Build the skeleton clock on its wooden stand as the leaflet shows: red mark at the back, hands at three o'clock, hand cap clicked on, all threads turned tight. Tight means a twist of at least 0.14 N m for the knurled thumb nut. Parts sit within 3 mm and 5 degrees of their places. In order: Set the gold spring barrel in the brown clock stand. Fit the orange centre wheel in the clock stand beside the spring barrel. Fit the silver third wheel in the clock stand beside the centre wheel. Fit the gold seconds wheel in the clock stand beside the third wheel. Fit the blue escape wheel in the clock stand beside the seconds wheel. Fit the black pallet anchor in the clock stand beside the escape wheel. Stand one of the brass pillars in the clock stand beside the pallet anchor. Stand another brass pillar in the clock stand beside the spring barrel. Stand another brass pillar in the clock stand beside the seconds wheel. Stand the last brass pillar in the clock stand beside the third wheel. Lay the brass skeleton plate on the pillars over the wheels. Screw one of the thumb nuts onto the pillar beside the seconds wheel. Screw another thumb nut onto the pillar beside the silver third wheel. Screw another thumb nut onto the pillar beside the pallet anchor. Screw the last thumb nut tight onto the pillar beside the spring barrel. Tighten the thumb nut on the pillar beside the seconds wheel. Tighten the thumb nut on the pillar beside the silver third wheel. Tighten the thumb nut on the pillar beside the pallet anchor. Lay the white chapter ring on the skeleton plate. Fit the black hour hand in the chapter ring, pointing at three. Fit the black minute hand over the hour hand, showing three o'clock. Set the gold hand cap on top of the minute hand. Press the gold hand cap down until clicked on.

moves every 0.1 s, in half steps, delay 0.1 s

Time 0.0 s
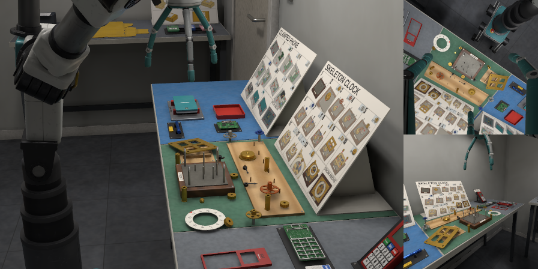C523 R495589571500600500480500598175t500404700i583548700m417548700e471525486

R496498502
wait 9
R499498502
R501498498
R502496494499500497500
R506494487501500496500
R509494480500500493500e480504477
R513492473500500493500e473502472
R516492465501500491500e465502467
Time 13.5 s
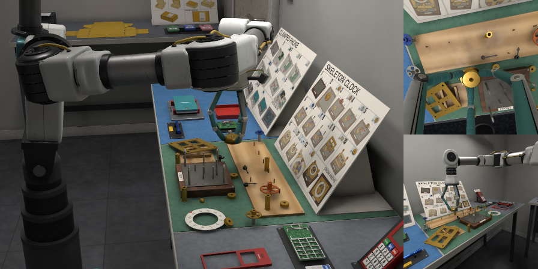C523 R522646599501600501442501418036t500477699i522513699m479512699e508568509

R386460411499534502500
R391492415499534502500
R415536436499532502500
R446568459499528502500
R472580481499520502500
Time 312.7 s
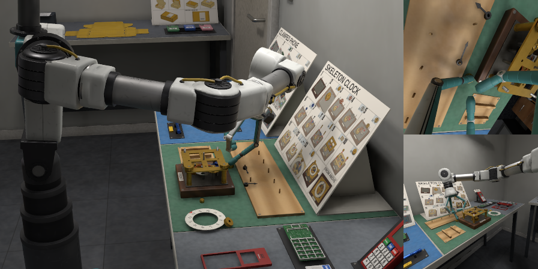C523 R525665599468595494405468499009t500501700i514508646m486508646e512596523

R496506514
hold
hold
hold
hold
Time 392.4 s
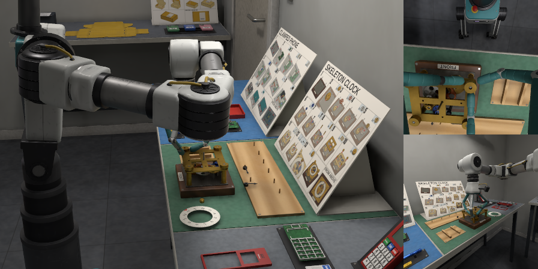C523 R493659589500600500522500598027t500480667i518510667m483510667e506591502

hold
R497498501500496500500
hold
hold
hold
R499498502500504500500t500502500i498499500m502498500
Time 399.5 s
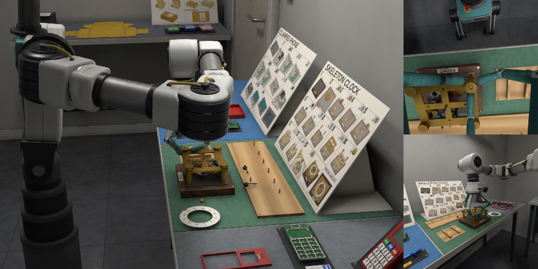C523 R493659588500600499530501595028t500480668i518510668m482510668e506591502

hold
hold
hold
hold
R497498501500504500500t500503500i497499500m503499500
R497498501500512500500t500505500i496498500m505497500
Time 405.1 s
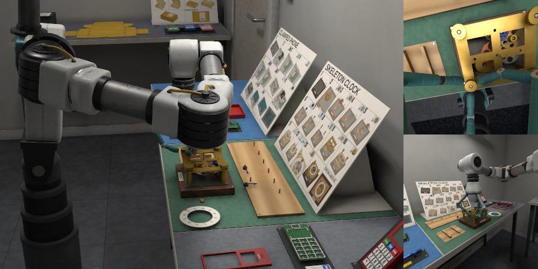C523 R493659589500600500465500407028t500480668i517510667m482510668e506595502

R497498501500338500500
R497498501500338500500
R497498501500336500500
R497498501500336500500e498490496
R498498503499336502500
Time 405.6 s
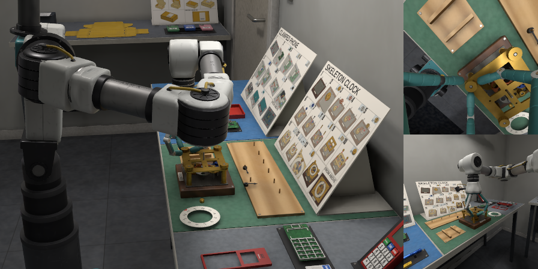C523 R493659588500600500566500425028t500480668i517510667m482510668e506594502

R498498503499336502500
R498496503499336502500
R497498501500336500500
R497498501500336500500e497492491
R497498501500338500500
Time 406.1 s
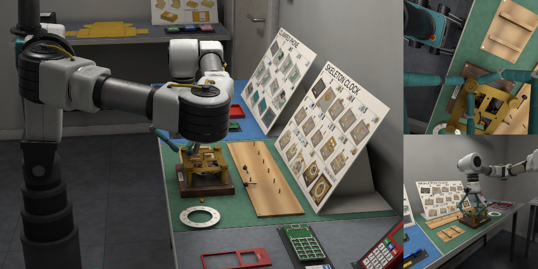C523 R493659588500600500597500523028t500480668i517510667m482510668e506593502

R499498502499338502500
R499498502499336502500
R499498502499344502500
R499498502500384500500
R497498501500432500500
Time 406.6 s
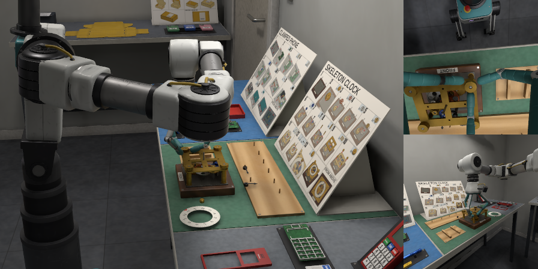C523 R493659588500600499530501595028t500480668i517510667m482510668e506592502

hold
hold
hold
hold
R498498503500504500500t500503500i498498500m503498500
R498498503500510500500t500505500i496497500m505497500
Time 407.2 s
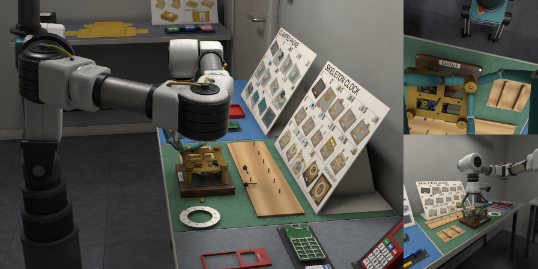C523 R493659588500600499518501598028t500480668i517510667m482510668e506592502

R498498503500530500500t500505500
R499498502500554500500t500505500i496498500m505497500e497496493
R497498501500590500500t500501500i499500500m501499499
R497498501498620499500t500503498i497498498m504497497
R496498502499640497500t500505496i494497496m507496495
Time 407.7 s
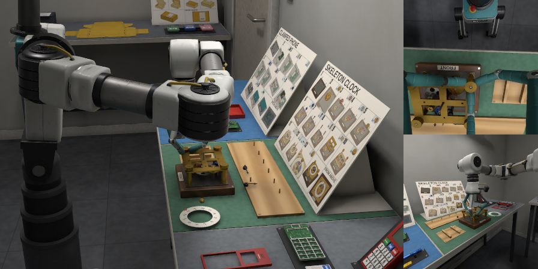C523 R493659588500600500548501588019t500484668i514508668m486508668e506591502

R498498503499650497500t500504497i495497497m506496497
R498496503501654498500t500504497i494497497m506496497
R497496501500656500500t500505497i494497497m506495496e496504492
R497496501500656500500t500506497i493497497m507494496
R497496501500656500500
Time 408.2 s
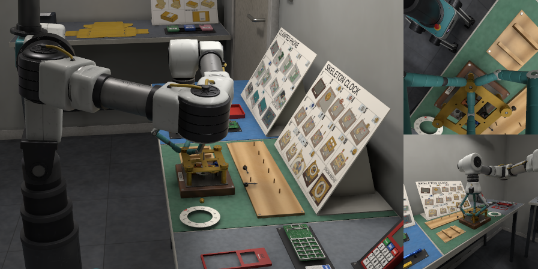C523 R493659588500600500600500508017t500485667i513507667m487508667e506593502

R497496501498656499500i493497496
R497496501498656499500
R496496502499656497500
R496496502501658498500e496504492
R496496502501658498500
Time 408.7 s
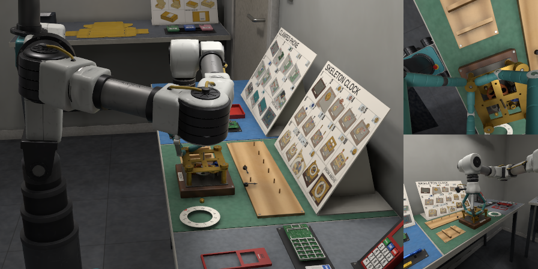C523 R493659588500600499558500418017t500486667i513507667m487508667e506594502

R497496501501658498500
R496496502500656500500
R497496501500656500500
R496496502498656499500e499504494
R497496501498656499500
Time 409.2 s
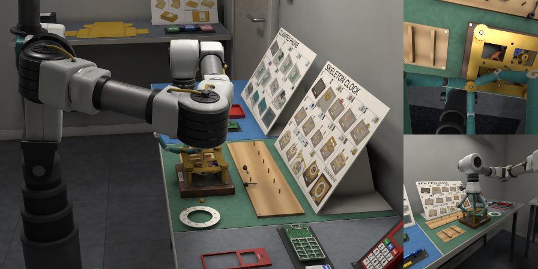C523 R493659588499600500459500409017t500485667i513507667m488508667e505596501

R496496502498656499500
R496496502499656497500
R496496502499658497500t500505497m505495496
R496496502499658497500m506495496e498508496
R497496501500658500500t500505498i493498497m505495497
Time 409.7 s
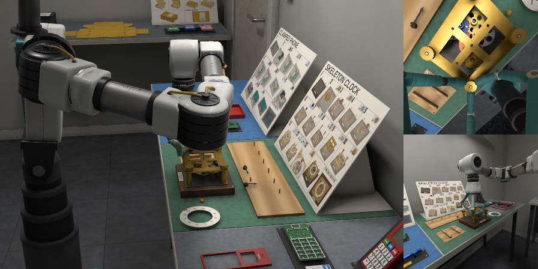C523 R493659588500600500401500489017t500485667i514506667m488508667e506597502

R497496501500648500500t500504498i494500497m503496497
R499496502500610500500m503495497
R499498502500566500500
Rm503494497
Rt500505497i493500497m504493496
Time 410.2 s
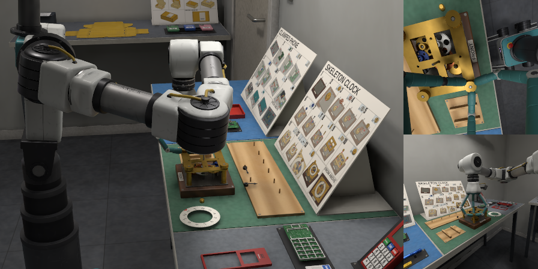C523 R493659588500600500421500562017t500485667i513506666m488509667e505599502

Rt500506497m504492496
Ri492500497
R499498502498498499500t500505498i494499498m503494498
R499498502498480499500t500502499i499499499m501498499
R499498502500458500500t500499500i501499500m499500500
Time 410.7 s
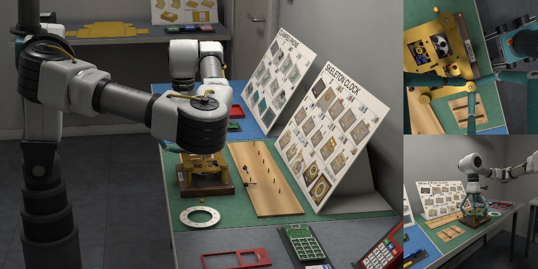C523 R493659588500600500423500563017t500485667i512507666m488509667e505598502

R499496502500422500500t500498500i502499500m499501500e498490492
R497496501500390500500t500498500i502500500m498501500
R496496502500366500500t500498500i502501500m498501500
R496496502500362500500t500498500i502501500m498501500
R496498502500396500500i502502500m497501500
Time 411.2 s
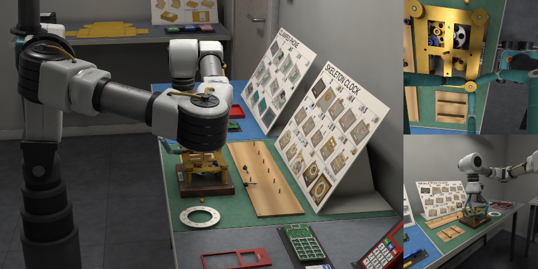C523 R493659588500600500400500508023t500481667i516508667m486511667e506597502

R499498502500438500500t500499500m498500500
Rt500499500m498499500
hold
hold
hold
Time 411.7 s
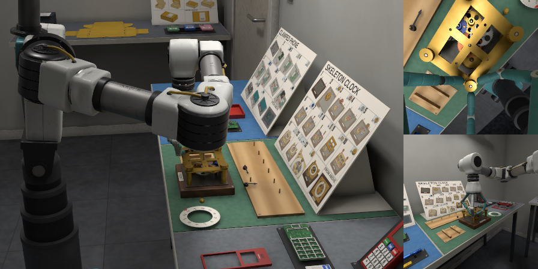C523 R493658588500600500404500472027t500480667i517509667m483510667e506597502

Rt500502500i498499501m502498500
Rt500505500i496498501m504497500
hold
R496498502500502500500t500505500i495498500m504498500
R496498502500504500500t500501500i499500499m501500500
R496498502500508500500t500508495i489494493m510494494
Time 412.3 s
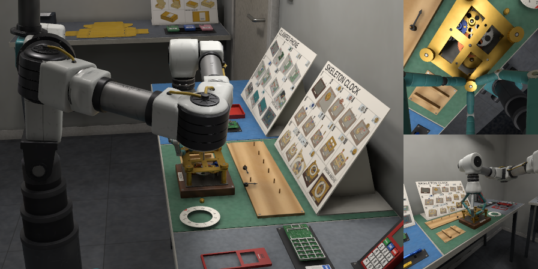C523 R493658589500600500404500472019t500484668i514508668m486508668e506597502

R497498501500514500500t500517488i480488485m520489486
R497498501498524499500t500523483i473485480m526485480
R497498501498532499500t500522485i474485481
R496496502498538499500t500520486
R496496502500540500500m525484482e497496493
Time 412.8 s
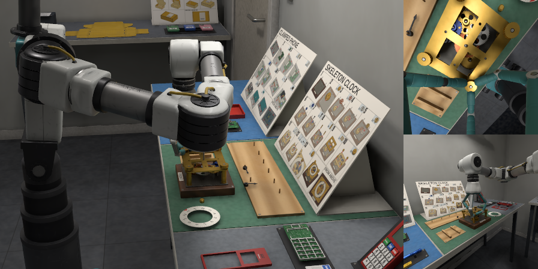C523 R493659588500600500401500485016t500487665i513507666m488508666e506597502

R496496502501542498500
R497496501501542498500
R497496501499534497500
R497496501499526497500
R497496501499520497500
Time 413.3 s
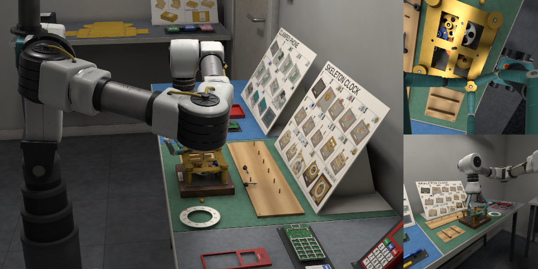C523 R493659589499600500401499511016t500486665i514506666m488508666e506597502

R497496501501518498500t500520487i472487482
R497496501501516498500
R497496501500516500500
R496496502498514499500
R496496502498514499500
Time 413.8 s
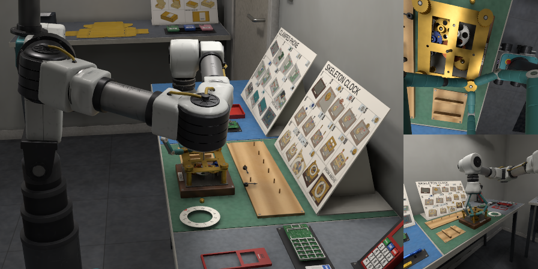C523 R493659589499600500402499521016t500486665i514506667m488508666e506597502

R497496501499514497500
R497496501501516498500i472488481m524483481
R497496501501516498500
R497496501501516498500
R497496501499516497500
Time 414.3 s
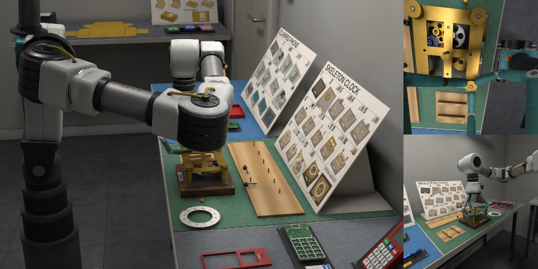C523 R493659589499600500405499530016t500486665i514506667m488508666e505597502

R496496502499516497500
R497498501500496500500
Ri471489481m524482481
hold
hold
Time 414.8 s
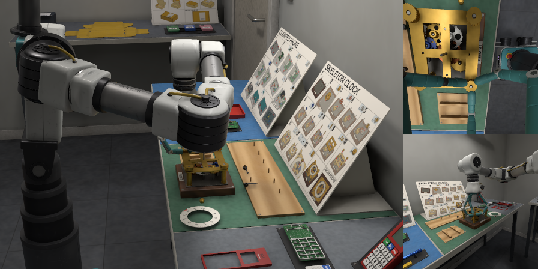C523 R493659589499600500405499532016t500487665i514506667m488508666e505598502

hold
R497496501499512497500
R497496501499522497500
R497494501499524497500
Rt500519488i471489481m524481481
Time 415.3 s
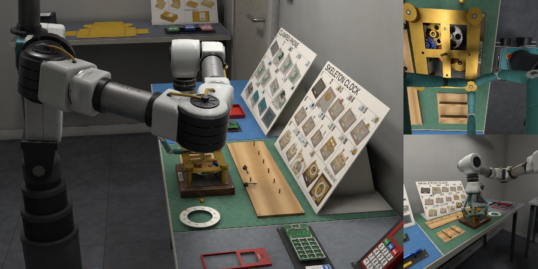C523 R493659589499600500407499537016t500487665i514506667m488508666e505598502

hold
hold
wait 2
Rt500510494i484495491m513489491
Rt500501500i499500500m501500500
Rt500499500i500500501m500500501
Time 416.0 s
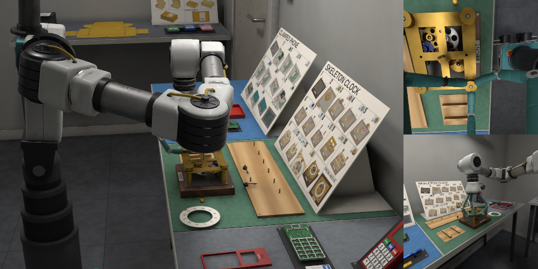C523 R493659588499600500409499541016t500486665i514506667m488508667e505598502

Rt500499500i501501500m499501500
Rt500498499i502501499m498500499
R498498503500500500500t500498499i502501499m498501499
Rt500494500i504503500m495502500
Rt500495501
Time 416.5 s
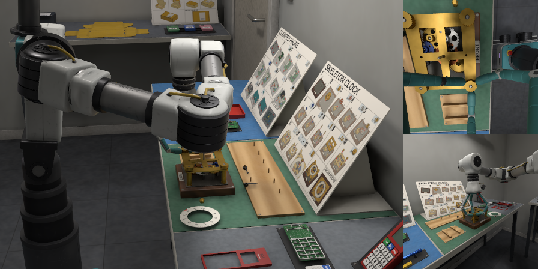C523 R493658588499600500409499542024t500481666i517508667m485510667e505598502

Rt500497502
Ri501501500m499500500
R502484497500498500500i500501500
R511456488500494500500
R534442467501478498500
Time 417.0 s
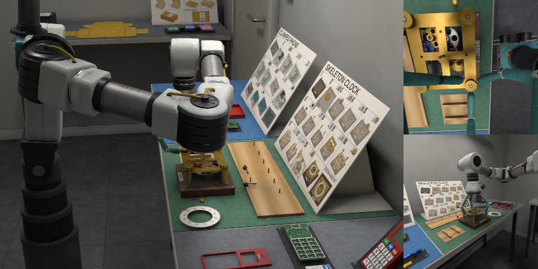C523 R494657588499600500409499541030t500478667i519511667m482511667e505597501

R564450437501454498500
R593476411499434497500
R609500395499420497500
R605516397499422497500
R591522412499430497500
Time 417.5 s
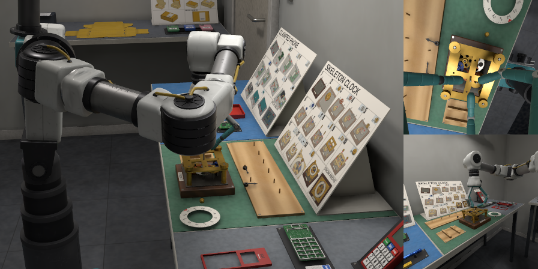C523 R510652573500600500400500502030t500478667i519511667m482511667e497593486

R565520435499448497500
R538514461
hold
hold
R500498500498498499500
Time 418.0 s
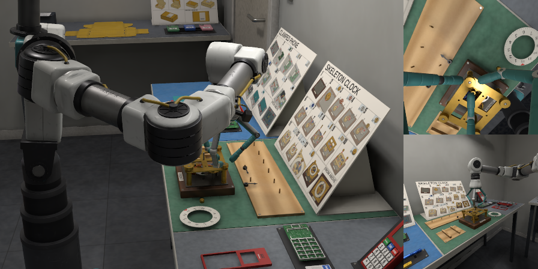C523 R519655564501600501402501480030t500478667i519511667m482511667e493594480

hold
hold
R499504504
R499510504
R499516504499500502500
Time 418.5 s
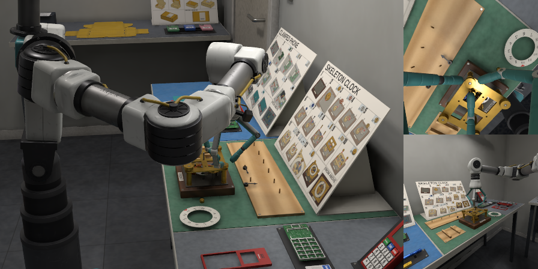C523 R519656564501600500402501479030t500478667i519511667m482511667e493594480

R499514504
R499510502
hold
hold
hold
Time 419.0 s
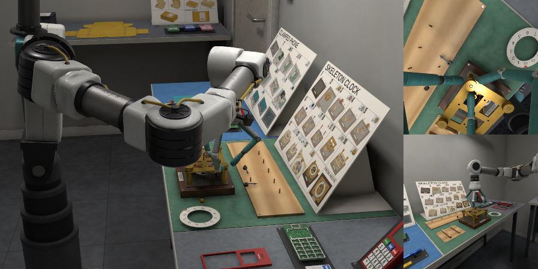C523 R520658564500600500402500479030t500478667i519511667m482511667e493595481

hold
Rt500505500i496498500m504497500
R496498502500502500500
Rt500505500i496498500m504497500
Rt500505500i496497500m504498500
R499498502500506500500t500505500i496497500m504498500
R499498502500510500500t500501500i500499500m501500500
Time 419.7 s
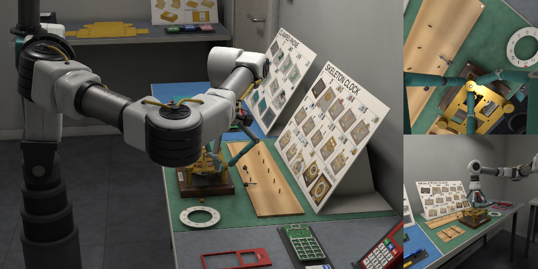C523 R520658564500600500402500480019t500485668i514508668m486508668e493595481

R497498501500520500500t500508494i490494494m510494494
R497498501500528500500t500517488i480489486m519488486e498494499
R497498501500536500500t500523483i473485480m526484480
R497496501500540500500i474486481
R497496501499542497500t500521486
